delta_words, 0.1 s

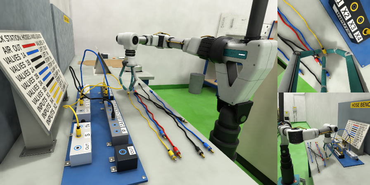R -44 313 907, 0 100 0, -65 0 76, 24, tips 0 -18 199, 16 9 199, -16 9 199. Base. Camera 354, 2 35 94, 100 -6 0

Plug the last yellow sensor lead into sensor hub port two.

R right 1 down 6 cw 2 open 1t500500500i500500500m500500500 B500500500
